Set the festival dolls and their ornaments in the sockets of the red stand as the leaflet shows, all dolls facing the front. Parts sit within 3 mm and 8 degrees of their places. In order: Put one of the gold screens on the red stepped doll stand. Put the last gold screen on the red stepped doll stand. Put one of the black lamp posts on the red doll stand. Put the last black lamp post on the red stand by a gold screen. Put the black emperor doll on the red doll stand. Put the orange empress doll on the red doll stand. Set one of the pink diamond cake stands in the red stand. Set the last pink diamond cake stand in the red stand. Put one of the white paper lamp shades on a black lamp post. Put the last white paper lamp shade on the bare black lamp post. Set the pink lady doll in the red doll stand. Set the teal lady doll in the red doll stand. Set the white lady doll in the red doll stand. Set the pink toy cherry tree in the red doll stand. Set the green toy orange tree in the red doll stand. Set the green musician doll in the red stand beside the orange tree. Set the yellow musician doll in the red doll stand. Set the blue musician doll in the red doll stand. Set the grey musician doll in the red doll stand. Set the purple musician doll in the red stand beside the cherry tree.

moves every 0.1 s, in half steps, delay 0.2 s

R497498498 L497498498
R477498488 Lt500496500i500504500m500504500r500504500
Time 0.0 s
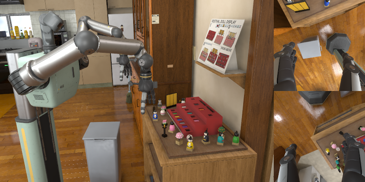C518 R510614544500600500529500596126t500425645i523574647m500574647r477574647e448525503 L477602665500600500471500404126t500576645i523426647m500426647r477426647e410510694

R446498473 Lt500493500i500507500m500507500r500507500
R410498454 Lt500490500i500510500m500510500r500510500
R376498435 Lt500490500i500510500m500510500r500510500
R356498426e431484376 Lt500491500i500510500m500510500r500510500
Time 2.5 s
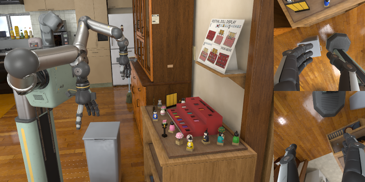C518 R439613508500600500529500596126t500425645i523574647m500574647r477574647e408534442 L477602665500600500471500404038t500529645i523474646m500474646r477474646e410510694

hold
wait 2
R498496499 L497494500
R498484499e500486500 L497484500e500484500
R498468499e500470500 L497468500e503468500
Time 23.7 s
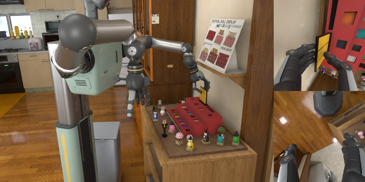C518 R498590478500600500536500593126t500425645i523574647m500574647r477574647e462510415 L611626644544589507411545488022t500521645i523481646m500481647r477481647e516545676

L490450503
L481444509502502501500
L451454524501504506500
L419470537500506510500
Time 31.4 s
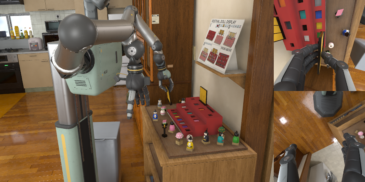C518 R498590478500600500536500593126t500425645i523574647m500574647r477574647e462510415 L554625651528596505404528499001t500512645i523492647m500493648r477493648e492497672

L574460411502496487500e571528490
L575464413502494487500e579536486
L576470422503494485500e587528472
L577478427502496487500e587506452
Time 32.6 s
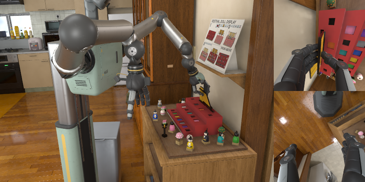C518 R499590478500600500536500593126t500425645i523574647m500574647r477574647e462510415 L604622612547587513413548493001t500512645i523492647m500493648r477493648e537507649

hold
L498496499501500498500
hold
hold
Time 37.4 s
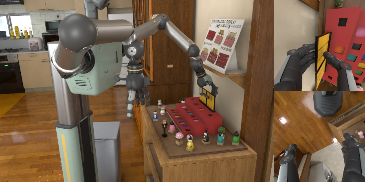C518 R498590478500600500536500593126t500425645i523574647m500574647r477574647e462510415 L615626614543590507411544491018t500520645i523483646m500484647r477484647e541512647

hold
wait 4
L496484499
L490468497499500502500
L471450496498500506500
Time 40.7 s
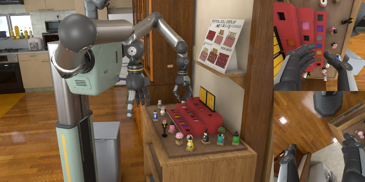C518 R498590478500600500536500593126t500425645i523574647m500574647r477574647e462510415 L570627612501600500400501492022t500521645i523481647m500481647r477481647e530509657

L491498530500506497500e477498518
L488498531500508497500e475502521
L485500531500508497500e474506523
L483502530500510497500e472510524
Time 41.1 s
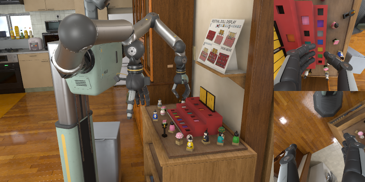C518 R498590478500600500536500593126t500425645i523574647m500574647r477574647e462510415 L569627619503600500400503495022t500521645i523481647m500481647r477481647e525510662

L480506528500510497500e471514526
L478510524497512498500e471518526
L475512517497514498500e471522526
L473516510497516498500e474528526
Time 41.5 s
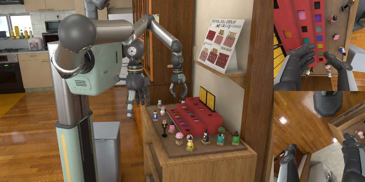C518 R498590478500600500536500593126t500425645i523574647m500574647r477574647e462510415 L566628625506600499400506502022t500521645i523481647m500481647r477481647e518512668

L472518504496518499500e473530527
L471520496494520498500e474538526
L471522489494520498500e479542522
L470524481493524500500e483546520
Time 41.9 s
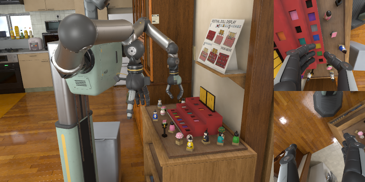C518 R498590478500600500536500593126t500425645i523574647m500574647r477574647e462510415 L560631628506600495401507514022t500521645i523481647m500481647r477481647e512517674

L470526473493526500500e487548518
L471526464491528499500e493550513
L473524458492530497500e493552513
L472522453491534496500e501548506
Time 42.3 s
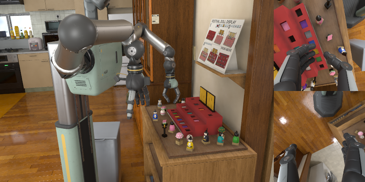C518 R498590478500600500536500593126t500425645i523574647m500574647r477574647e462510415 L554637624506599488406509531022t500521645i523481647m500481647r477481647e507526679

L473520448491536496500e506548502
L474518444492536494500e510546500
L475518442494538495500e518544496
L476512441495540494500e523540489
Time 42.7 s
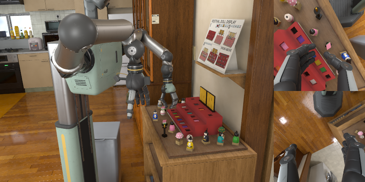C518 R498590478500600500536500593126t500425645i523574647m500574647r477574647e462510415 L549643614504598480417514554022t500521645i523481647m500481647r477481647e507536680

L478510442493540493500
L479506443494542491500
Re500500500 L481504447497542490500e529528484
L482502450497542490500e532522483
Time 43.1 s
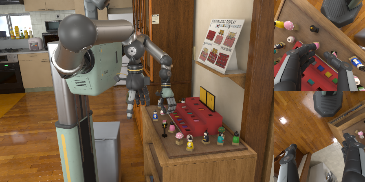C518 R498590478500600500536500593126t500425645i523574647m500574647r477574647e462510415 L545646603502597475434520573022t500521645i523481647m500481647r477481647e511545679

L481502447497550488500e541516478
L481500452499550487500e540512479
L484498464501544488500e538506475
L486498472503540490500e533502482
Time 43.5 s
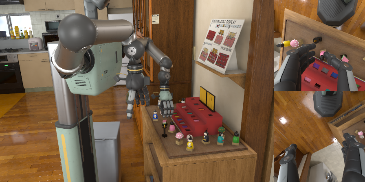C518 R498590478500600500536500593126t500425645i523574647m500574647r477574647e462510415 L540647590500596472465527590022t500521645i523481647m500481647r477481647e517550675

L488496476501536488500e530496479
L490494480503536490500e530496479
L493494485504534488500e528494478
L494496491505532489500e527492480
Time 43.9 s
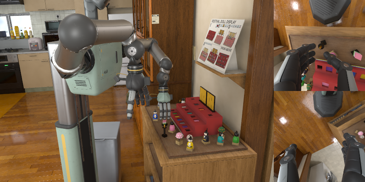C518 R498590478500600500536500593126t500425645i523574647m500574647r477574647e462510415 L538647583500596473498527596022t500521645i523481647m500481647r477481647e524550671

L497494493505530489500e524490480
L496494495504526491500e522484484
L497496498506524492500
L499496502506522492500e518488486
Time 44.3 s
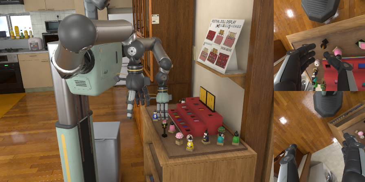C518 R498590478500600500536500593126t500425645i523574647m500574647r477574647e462510415 L537646581502597476524523594022t500521645i523481647m500481647r477481647e530549667

L499496502505520494500
L500494503505516494500e513488489
L500496503504512495500
L499496502504510495500e511488491
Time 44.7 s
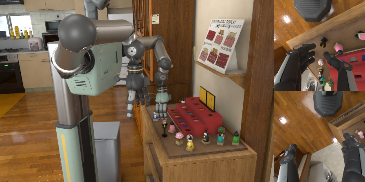C518 R498590478500600500536500593126t500425645i523574647m500574647r477574647e462510415 L537645581504598479541517589022t500521645i523481647m500481647r477481647e533546664

L499498502502508497500
L499498502501506498500
hold
hold
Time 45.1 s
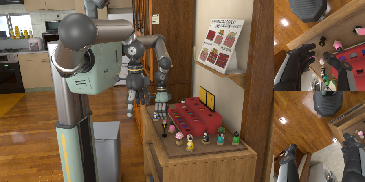C518 R498590478500600500536500593126t500425645i523574647m500574647r477574647e462510415 L537645582506598481549513586022t500521645i523481647m500481647r477481647e535544663

hold
L497490500
L497488500
L498512499e502514497
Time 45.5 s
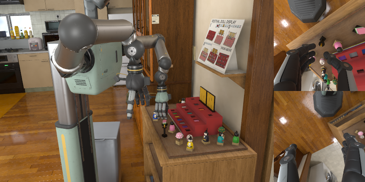C518 R498590478500600500536500593126t500425645i523574647m500574647r477574647e462510415 L537645582505598482550513586022t500521645i523481647m500481647r477481647e535544663

L500540500
L499542502
L498528499t500501500i500498500m500499500r500498500
L497514500t500505500i500495500m500495500r500495500
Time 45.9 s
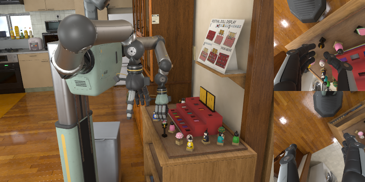C518 R498590478500600500536500593126t500425645i523574647m500574647r477574647e462510415 L537649582505598482550513586022t500521645i523481647m500481647r477481647e535546662

L497502500501500498500t500508500i500492500m500492500r500492500
hold
hold
hold
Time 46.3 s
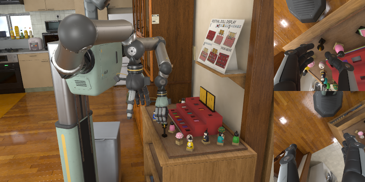C518 R498590478500600500536500593126t500425645i523574647m500574647r477574647e462510415 L537652582506598482550513586032t500526645i523476647m500476647r477475647e536548662

hold
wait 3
L500512500
L502526501
L500538503
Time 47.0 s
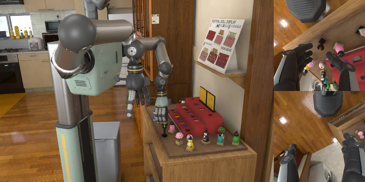C518 R498590478500600500536500593126t500425645i523574647m500574647r477574647e462510415 L537652582506598482550513586038t500529645i523473647m500473647r477473647e536548661

L499542502t500498500i500503500m500502500r500502500
L497536500t500495500i500506500m500506500r500506500
L497528500t500491500i500509500m500509500r500509500
L497516500t500489500i500511500m500511500r500511500
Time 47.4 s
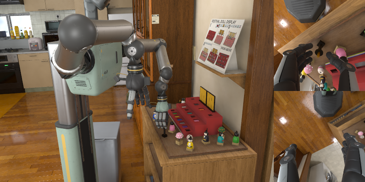C518 R498590478500600500536500593126t500425645i523574647m500574647r477574647e462510415 L538661582506598482550512586036t500528645i523474647m500474647r477474647e537551660

L500506500t500488500i500511500m500511500r500511500
Lt500495500i500506500m500506500r500506500
Lt500494500i500504500m500505500r500505500
Lt500497499i500503499m500503499r500503499
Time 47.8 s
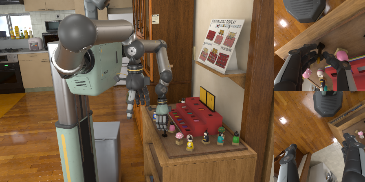C518 R498590478500600500536500593126t500425645i523574647m500574647r477574647e462510415 L538664582506598482550513586013t500517645i523486647m500486647r477486647e538553659

Lt500495498i500504499m500503499r500503499
Lt500497499
hold
hold
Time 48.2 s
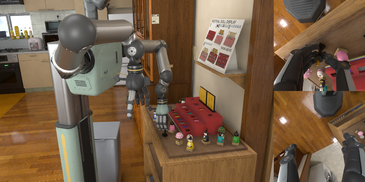C518 R498590478500600500536500593126t500425645i523574647m500574647r477574647e462510415 L538664582506598482550513586007t500514645i523490647m500488647r477489647e538553659

Lm500501500r500501500
Lt500499500
hold
Lt500498500m500502500r500501500
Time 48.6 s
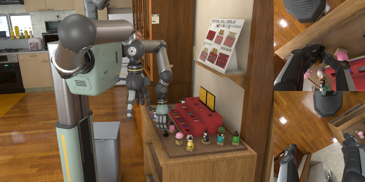C518 R498590478500600500536500593126t500425645i523574647m500574647r477574647e462510415 L538664582506598482550513586005t500512644i523491646m500489646r477490646e538553659

hold
Lt500499500m500501500
Li500501500r500501500
L498496499
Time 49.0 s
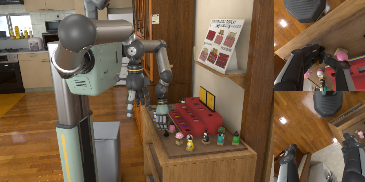C518 R498590478500600500536500593126t500425645i523574647m500574647r477574647e462510415 L538664582506598482550513586002t500511644i523491646m500491647r477490647e538553659

L498484499t500501500
L504470501500496500500
L526454502503486500500
L549444504507476497500i500497500m500499500r500499500
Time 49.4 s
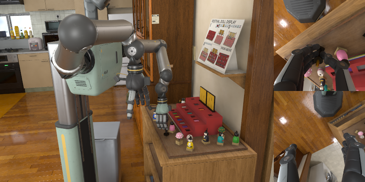C518 R498590478500600500536500593126t500425645i523574647m500574647r477574647e462510415 L538662582506598482550513586003t500511644i523492646m500491647r477491647e537553659

L571440504508468496500
L585442505509462494500
L591446504510458493500
L593450505509456491500
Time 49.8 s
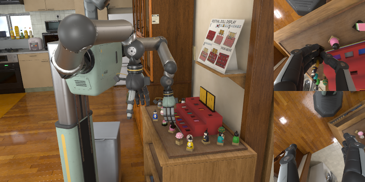C518 R498590478500600500536500593126t500425645i523574647m500574647r477574647e462510415 L551650583511599488531508595004t500512644i523490646m500490647r477490647e538548659

Re501500498 L594454506508456489500e529472464
L594456506507456487500e532472459
L596460508507456487500e528478458
L594466506505458486500e527486460
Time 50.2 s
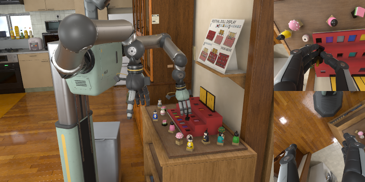C518 R498590478500600500536500593126t500425645i523574647m500574647r477574647e462510415 L572639585520598499499501600004t500512644i523489646m500490647r477490647e544542653

L591470507505460484500e526486457
L586476508503462485500
L573492508502468487500
L555500505501476488500
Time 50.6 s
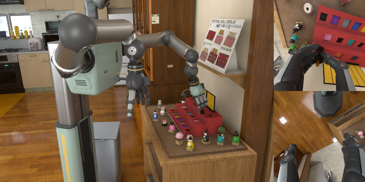C518 R499590478500600500536500593126t500425645i523574647m500574647r477574647e462510415 L591633586527596508471500596004t500512644i523489646m500490647r477490647e549537644

L529510504500486493500
L510516503
hold
hold
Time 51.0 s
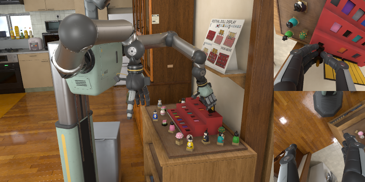C518 R498590478500600500536500593126t500425645i523574647m500574647r477574647e462510415 L604634587532594515453502588004t500512644i523489646m500490647r477490647e553538638

L498498499
hold
hold
L497498500
hold
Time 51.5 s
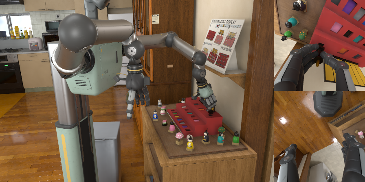C518 R498590478500600500536500593126t500425645i523574647m500574647r477574647e462510415 L604635587532593515453502588004t500512644i523489646m500490647r477490647e553539637

hold
L497500500503498500500
L498504499506496499500
L498508499506496499500
L498508499
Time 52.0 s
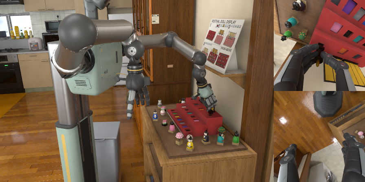C518 R498590478500600500536500593126t500425645i523574647m500574647r477574647e462510415 L604635588532593516452501588004t500512644i523489646m500490647r477490647e553539637

L497508500503500500500
L496506499
L494500495
L495498494
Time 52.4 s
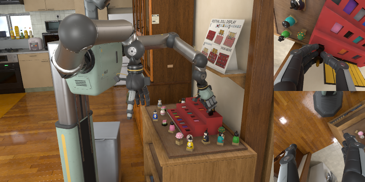C518 R498590478500600500536500593126t500425645i523574647m500574647r477574647e462510415 L605637587532593519451499587004t500512644i523489646m500490647r477490647e554540634

L495498496497500500500
L499500502491500506500
L504500508485500511500
L506500512483500513500
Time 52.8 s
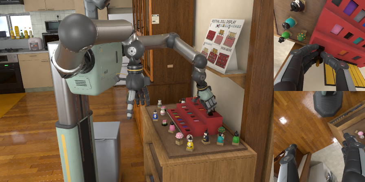C518 R498590478500600500536500593126t500425645i523574647m500574647r477574647e462510415 L604637586532593519451499587004t500512644i523489646m500490647r477490647e554540634

L506500512483500513500
L505502511482500512500
L504502508485500511500
L504504508486500509500
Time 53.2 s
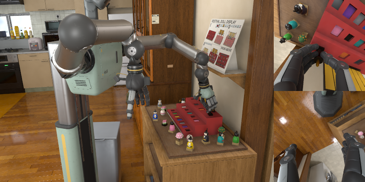C518 R498590478500600500536500593126t500425645i523574647m500574647r477574647e462510415 L605638588523597508451505587004t500512644i523489646m500490647r477490647e552541640

L501502506491500506500
Lt500501500
hold
L498498499500500500500
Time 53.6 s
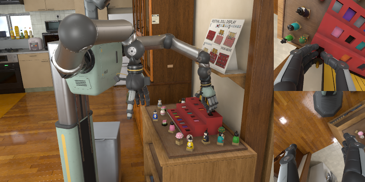C518 R498590478500600500536500593126t500425645i523574647m500574647r477574647e462510415 L606639590517599498450510586004t500512644i523489646m500490647r477490647e550542644

hold
hold
Lt500502500i500498500m500497500r500497500
L497496500t500506500i500494500m500494500r500494500
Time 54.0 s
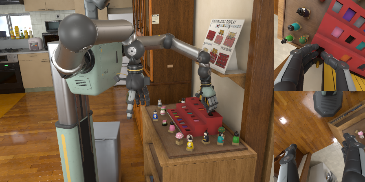C518 R498590478500600500536500593126t500425645i523574647m500574647r477574647e462510415 L606639590516599498450510586005t500513644i523489646m500490647r477490647e550542644

Lt500509500i500491500m500491500r500491500
Lt500511500i500489500m500489500r500489500
hold
hold
hold
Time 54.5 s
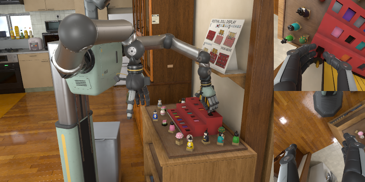C518 R498590478500600500536500593126t500425645i523574647m500574647r477574647e462510415 L606639590516599498450510586021t500520645i523481646m500481647r477481647e550542644

L498494499
L498482499
L496468499
L490454500
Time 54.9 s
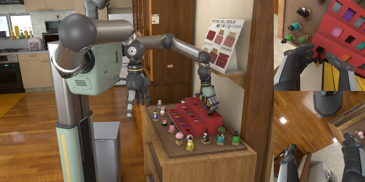C518 R498590478500600500536500593126t500425645i523574647m500574647r477574647e462510415 L606639590516599498450510586031t500525645i523477646m500477647r477476647e550542644

L480442503500502500500
L457438518500508500500
L433444538500514500500t500502500i500498500m500498500r500498500
L424460564498522499500t500503500i500497500m500497500r500497500
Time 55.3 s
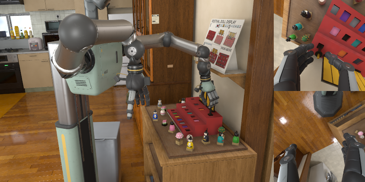C518 R498590478500600500536500593126t500425645i523574647m500574647r477574647e462510415 L605631590516599498451510586031t500525645i523476646m500476647r477476647e548539646

L427480583497530500500m500497500r500497500
L435496596497534500500
L445506601498534499500
L452514601500534497500t500501500
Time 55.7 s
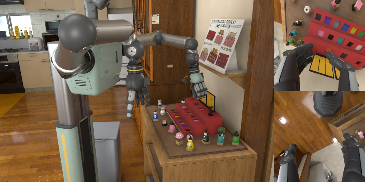C518 R498590478500600500536500593126t500425645i523574647m500574647r477574647e462510415 L590621603517598494466511593035t500527645i523474646m500474647r477474647e533538664

L455520600500536497500
L458524603498536496500
L464526605498536496500e413522531
L468530605498536496500e422520523
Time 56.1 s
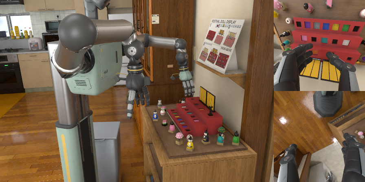C518 R498590478500600500536500593126t500425645i523574647m500574647r477574647e462510415 L579624626516598489492513599037t500528645i523474646m500473647r477473647e511544679

L472534603499536494500e437516516
L475536603499534494500e449512510
L480538606499534494500
L488542605499536492500
